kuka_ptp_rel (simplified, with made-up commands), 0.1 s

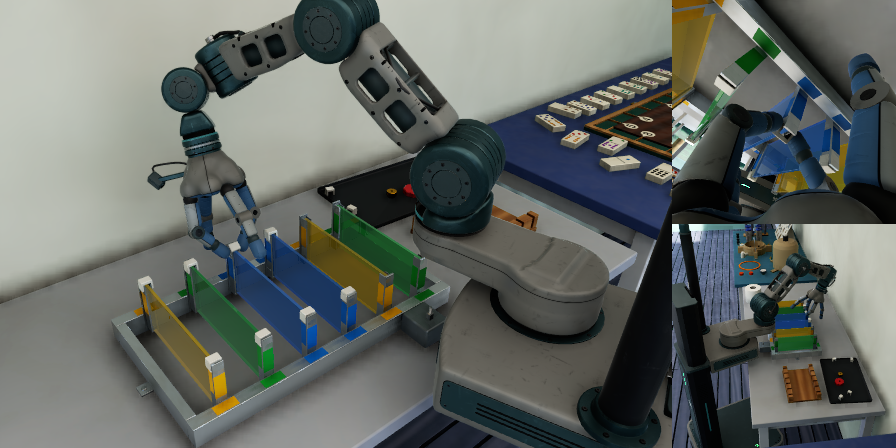R joints 9 -12 41 85 -40 74 152, 555 88 108, -39 16 -91, -38 -92 0, 12, tips 0 -15 157, 97 0 156, 0 17 157, -97 0 156. Torso joints 585. Base. Camera 1 741 692, 40 -74 -54, -87 -49 2

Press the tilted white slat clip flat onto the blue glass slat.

PTP_REL {A1 -0.12, A2 0.30, A3 -0.25, A4 0.03, A5 -0.41, A6 0.22, A7 0.26}
GRIP(0.6)
